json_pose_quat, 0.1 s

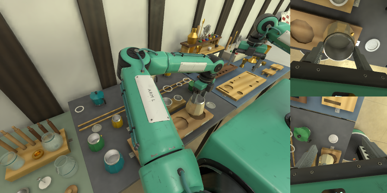R 352 -475 264, 1 0 -100, -92 -39 -1, 110. L 384 -218 130, 0 1 -100, 5 -100 -1, 72. Base. Camera 109 314 619, 62 -40 -68, -55 -84 0
{"right": {"position": [0.352, -0.475, 0.264], "rotation": [0.003, -0.832, 0.554, -0.002], "gripper": 0.110}, "left": {"position": [0.384, -0.218, 0.130], "rotation": [0.007, -1.000, -0.026, 0.002], "gripper": 0.072}, "base": [0.000, 0.000, 0.000]}

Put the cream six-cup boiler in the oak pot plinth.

{"left": {"position": [0.378, -0.218, 0.130], "rotation": [0.008, -1.000, -0.028, -0.011], "gripper": 0.062}}
